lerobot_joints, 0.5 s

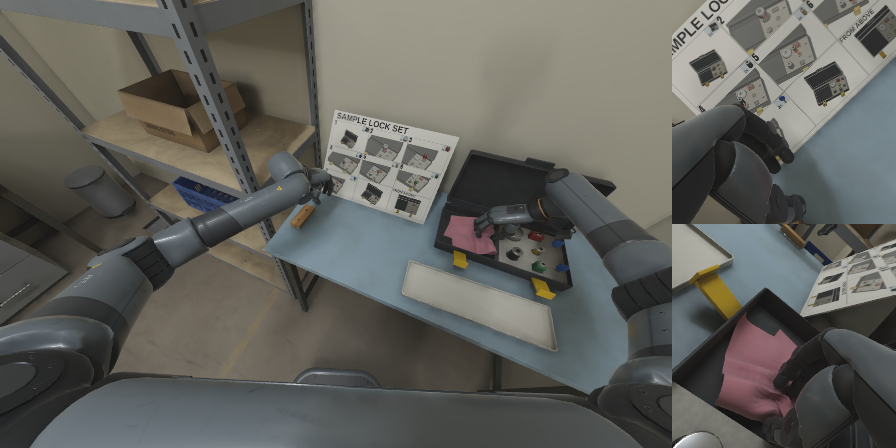R joints 37 60 -34 51 108 -75 -86, 567 -479 39, 0 0 -100, 38 92 -1, 31, tips 17 23 123, 26 70 125, 6 71 124, -13 40 66. L joints 44 39 -53 91 41 -50 25, 663 71 100, 7 -4 -100, -84 53 -8, 34, tips 17 -22 123, 26 -72 125, 6 -72 124, -15 -72 121. Torso joints 697. Base. Camera 125 3 644, 61 3 -79, 4 -100 0
{"right_j1.pos": 36.8, "right_j2.pos": 60.0, "right_j3.pos": -33.9, "right_j4.pos": 50.6, "right_j5.pos": 108.4, "right_j6.pos": -74.7, "right_j7.pos": -86.5, "right_grip.pos": 32, "right_thumb_x.pos": 16.5, "right_thumb_y.pos": 23.2, "right_thumb_z.pos": 123.4, "right_index_x.pos": 25.6, "right_index_y.pos": 70.3, "right_index_z.pos": 125.0, "right_middle_x.pos": 5.6, "right_middle_y.pos": 71.0, "right_middle_z.pos": 124.4, "right_ring_x.pos": -13.1, "right_ring_y.pos": 39.8, "right_ring_z.pos": 65.8, "left_j1.pos": 43.6, "left_j2.pos": 39.1, "left_j3.pos": -53.0, "left_j4.pos": 90.7, "left_j5.pos": 41.5, "left_j6.pos": -49.7, "left_j7.pos": 24.7, "left_grip.pos": 35, "left_thumb_x.pos": 16.7, "left_thumb_y.pos": -21.7, "left_thumb_z.pos": 123.5, "left_index_x.pos": 25.8, "left_index_y.pos": -72.1, "left_index_z.pos": 124.9, "left_middle_x.pos": 5.6, "left_middle_y.pos": -71.8, "left_middle_z.pos": 124.4, "left_ring_x.pos": -14.8, "left_ring_y.pos": -72.2, "left_ring_z.pos": 121.1, "t1.pos": 696.9, "forward.pos": 0.0, "left.pos": 0.0, "turn_left.pos": 0.0}

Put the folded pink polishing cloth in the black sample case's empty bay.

{"right_j1.pos": 36.4, "right_j2.pos": 60.3, "right_j3.pos": -33.8, "right_j4.pos": 51.4, "right_j5.pos": 108.5, "right_j6.pos": -74.5, "right_j7.pos": -86.1, "right_grip.pos": 31, "right_thumb_x.pos": 16.5, "right_thumb_y.pos": 23.9, "right_thumb_z.pos": 123.3, "right_index_x.pos": 25.9, "right_index_y.pos": 70.8, "right_index_z.pos": 125.1, "right_middle_x.pos": 5.6, "right_middle_y.pos": 70.0, "right_middle_z.pos": 124.4, "right_ring_x.pos": -13.4, "right_ring_y.pos": 39.8, "right_ring_z.pos": 65.5, "left_j1.pos": 43.6, "left_j2.pos": 39.1, "left_j3.pos": -53.0, "left_j4.pos": 90.7, "left_j5.pos": 41.5, "left_j6.pos": -49.7, "left_j7.pos": 24.6, "left_grip.pos": 35, "left_thumb_x.pos": 16.6, "left_thumb_y.pos": -21.9, "left_thumb_z.pos": 123.5, "left_index_x.pos": 25.6, "left_index_y.pos": -72.2, "left_index_z.pos": 124.8, "left_middle_x.pos": 5.6, "left_middle_y.pos": -71.8, "left_middle_z.pos": 124.4, "left_ring_x.pos": -14.7, "left_ring_y.pos": -72.3, "left_ring_z.pos": 121.1, "t1.pos": 696.9, "forward.pos": 0.0, "left.pos": 0.0, "turn_left.pos": 0.0}
